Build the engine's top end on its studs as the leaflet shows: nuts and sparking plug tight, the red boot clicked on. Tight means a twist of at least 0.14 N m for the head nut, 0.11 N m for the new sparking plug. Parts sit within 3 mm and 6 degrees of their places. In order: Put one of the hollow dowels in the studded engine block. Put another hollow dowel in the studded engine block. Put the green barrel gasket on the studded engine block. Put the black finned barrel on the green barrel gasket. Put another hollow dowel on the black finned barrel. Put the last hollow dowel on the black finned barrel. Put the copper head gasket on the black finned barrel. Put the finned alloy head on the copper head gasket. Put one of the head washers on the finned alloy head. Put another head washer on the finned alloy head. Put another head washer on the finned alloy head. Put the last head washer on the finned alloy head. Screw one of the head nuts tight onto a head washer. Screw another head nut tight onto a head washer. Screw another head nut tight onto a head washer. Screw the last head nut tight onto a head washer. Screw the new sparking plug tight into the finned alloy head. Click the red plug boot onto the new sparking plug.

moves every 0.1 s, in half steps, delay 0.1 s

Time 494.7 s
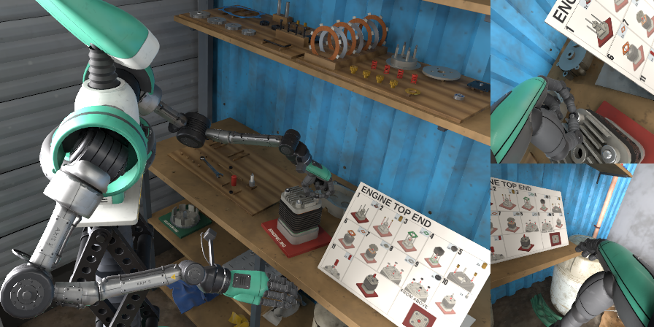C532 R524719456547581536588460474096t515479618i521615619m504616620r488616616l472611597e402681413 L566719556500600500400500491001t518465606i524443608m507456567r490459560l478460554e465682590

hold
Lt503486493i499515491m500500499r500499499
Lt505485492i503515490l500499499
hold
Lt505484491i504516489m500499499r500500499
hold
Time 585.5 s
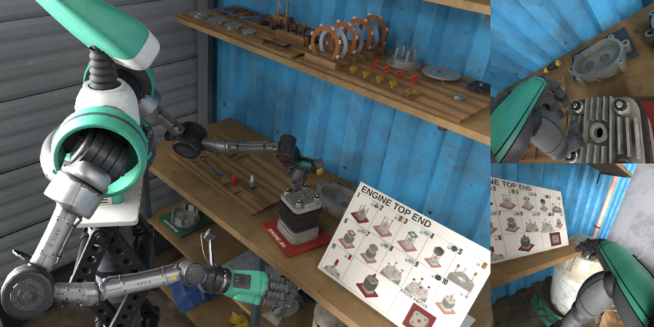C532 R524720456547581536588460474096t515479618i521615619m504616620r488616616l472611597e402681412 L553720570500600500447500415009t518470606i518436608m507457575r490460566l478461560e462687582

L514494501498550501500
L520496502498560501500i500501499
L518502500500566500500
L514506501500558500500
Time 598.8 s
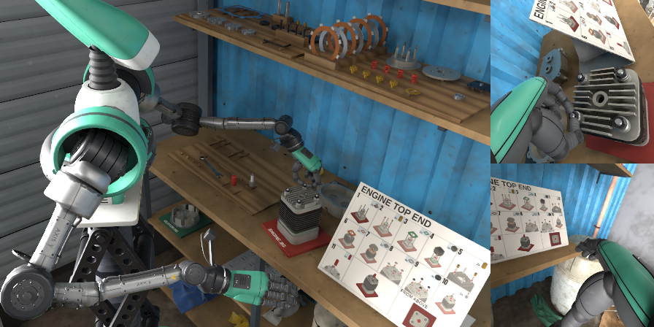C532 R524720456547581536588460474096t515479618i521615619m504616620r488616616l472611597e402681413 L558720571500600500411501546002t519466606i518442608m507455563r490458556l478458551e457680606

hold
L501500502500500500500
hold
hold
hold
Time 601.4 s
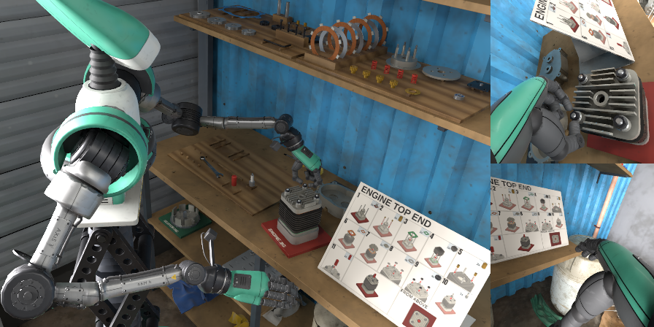C532 R524720456547581536588460474096t515479618i521615619m504616620r488616616l472611597e402681413 L558719572500600500410500544008t517470606i518436608m507457573r490459565l479461559e457680606

L499494498500446500500
L499494498500434500500
L499496498502432499500
L499498498502432499500
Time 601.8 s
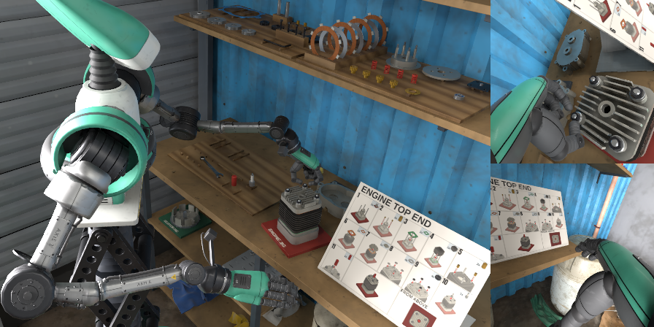C532 R524720456547581536588460474096t515479618i521615619m504616620r488616616l472611597e402681413 L558718572500600500400500499009t517470606i518436608m507456574r490460566l479461559e455684602

L500502497502432499500
L500506497502430499500
L499508498502430499500
L499506498501440502500
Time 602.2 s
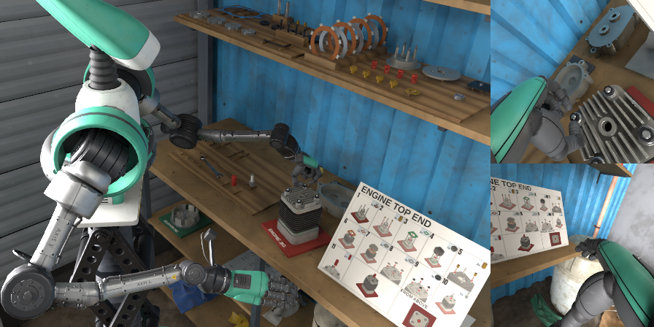C532 R524720456547581536588460474096t515479618i521615619m504616620r488616616l472611597e402681412 L558719571500600499410500456009t517470606i518436608m507456574r490460566l479461559e457686596

L499502498501456502500
L500502500503474500500
hold
L500500500500498500500
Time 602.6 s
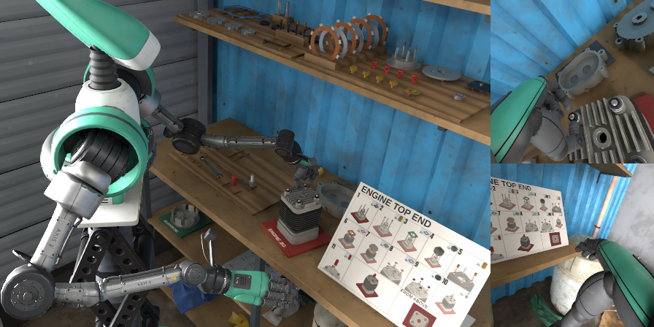C532 R524720456547581536588460474096t515479618i521615619m504616620r488616616l472611597e402681413 L558720571500600500426500433009t517470606i518436608m507456574r490460566l479461559e461686588

hold
Lt500499500i500501500
Li500502499
L500500500500502500500t500496499i501505498m500500499r500500498l500500499
Lt500496500i501505500m499500500r499500500l500500501
Li500504500m500500501
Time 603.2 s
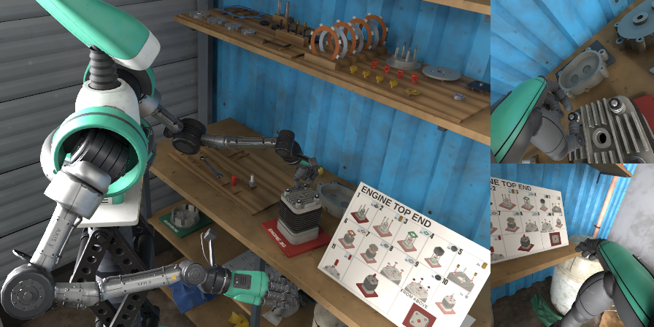C532 R524720456547581536588460474096t515479618i521615619m504616620r488616616l472611597e402681413 L558720571500600500425500433006t518468606i518438607m507456574r490460566l479461559e461686588

Lt500502501i500504501m500500501r500500501l500500501
Lt500501499i500501499
Lt501492495i502508495m500500498r500500498l500499498
Lt502484491i503514490m500500497r500500497l501500497
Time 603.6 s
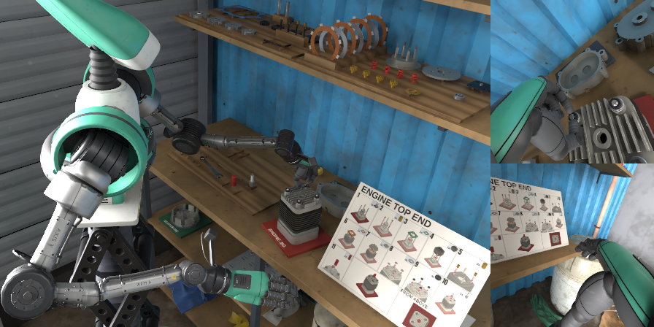C532 R524720456547581536588460474096t515479618i521615619m504616620r488616616l472611597e402681412 L558720571500600500425500434002t518467606i519442607m506456574r490460566l479461559e461686588

Lt503481490i504517489m500500497r500500497l501500497
L500500500t502482490m500500497r500500497l501499497
Lt502481489i504519488m500500497r500500497l501500497
Li504519487m500500497r500500497l500500498
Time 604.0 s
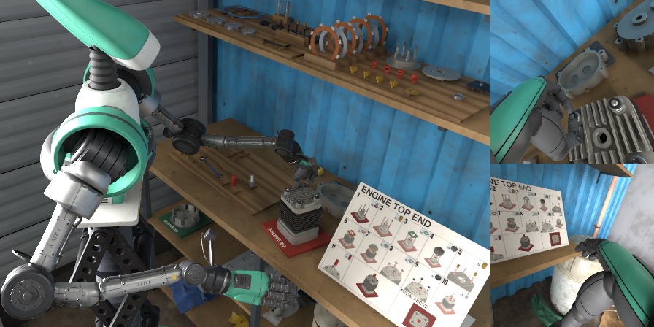C532 R524720456547581536588460474096t515479618i521615619m504616620r488616616l472611597e402681413 L558720571500600500425500434002t517466606i518442608m507456570r490460562l479460556e461686588

Lm500500497r500500497l500500498
L500504500
L500508500t502480488m500500497r500499497l500499498
hold
L500510500m500500497l500499498
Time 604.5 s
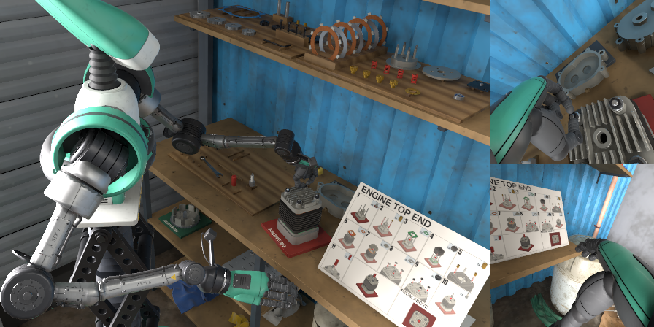C532 R524720456547581536588460474096t515479618i521615619m504616620r488616616l472611597e402681412 L558720571500600500425500434002t518466606i519442608m507456566r490460558l479460553e461686588

hold
Lm500499498r499499499l500499499
hold
hold
L500510500501510502500r500498499
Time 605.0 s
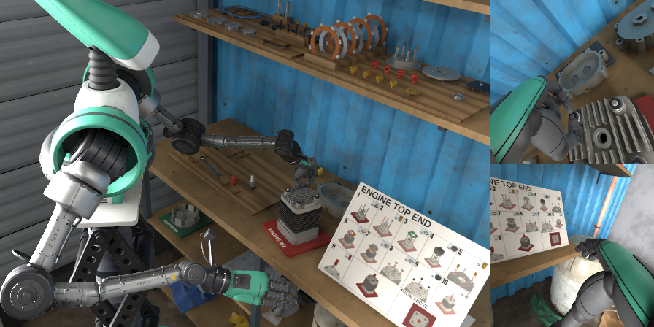C532 R524720456547581536588460474096t515479618i521615619m504616620r488616616l472611597e402681413 L558720571501600500425500434002t518466606i519442608m507455563r490458556l478458551e461686588

L500510500500524503500
L501508502500534503500
L501508502498538501500
L501508502500538500500
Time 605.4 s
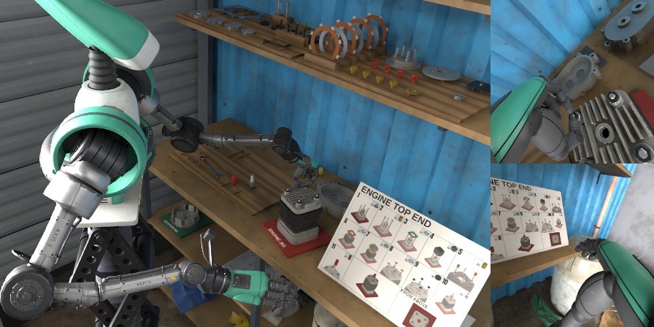C532 R524720456547581536588460474096t515479618i521615619m504616620r488616616l472611597e402681413 L558720571500600500415500448002t519466606i519442608m507455562r490457556l478458551e459686591

L501508502500538500500e486496533
L501508502500530500500
hold
hold
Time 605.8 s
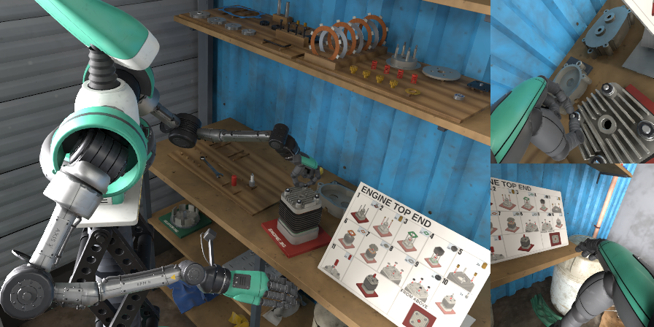C532 R524719456547581536588460474096t515479618i521615619m504616620r488616616l472611597e402681412 L558720571500600500405500468002t519466606i519442608m507455562r490457556l478458551e457686597

L500508500501504502500
L500508500501514502500
L501508502500524503500
L501510502498520501500
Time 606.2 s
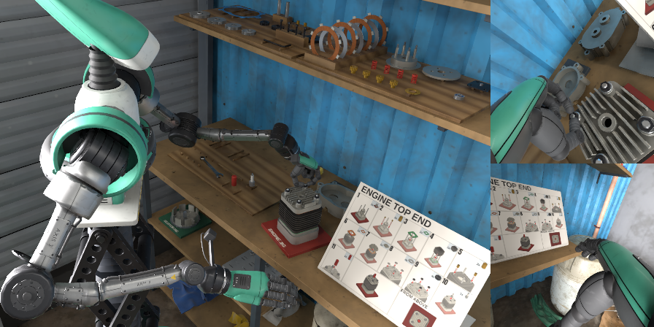C532 R524720456547581536588460474096t515479618i521615619m504616620r488616616l472611597e402681413 L558720572500600500404500474002t520466606i518442608m507455562r490457556l478458551e456686598

L500510500500510500500
hold
hold
L503500500500500500500
hold
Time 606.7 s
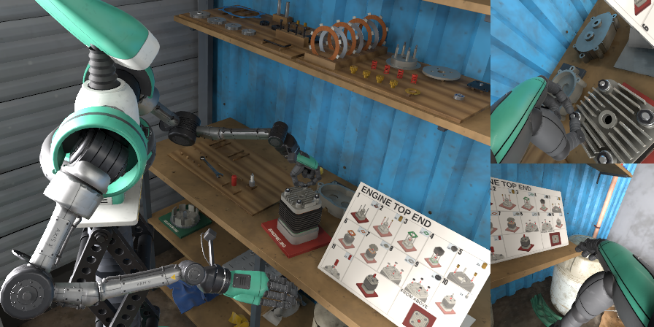C532 R524720456547581536588460474096t515479618i521615619m504616620r488616616l472611597e402681413 L558719572500600500402500480003t520466606i518442608m507455562r490457556l478458551e456685599

hold
Lt499480488i505520486
L500500500500500500500
hold
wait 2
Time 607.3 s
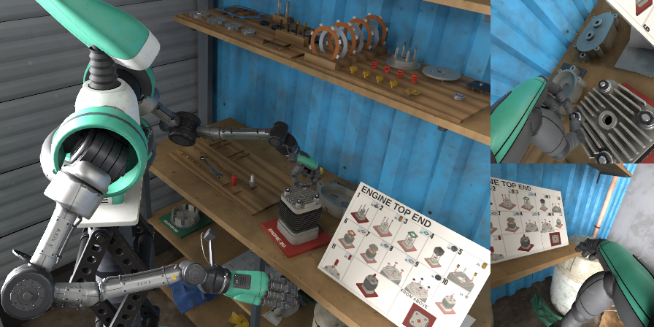C532 R524720456547581536588460474096t515479618i521615619m504616620r488616616l472611597e402681413 L558719572500600500402500479002t520466607i518442609m507455562r490457556l478458551e456685599

Lt498486492i503515490
Lt499496498i501505498
Lt500501500i500499500
Lt500502500
Lt500503500i499498500
Li500498500
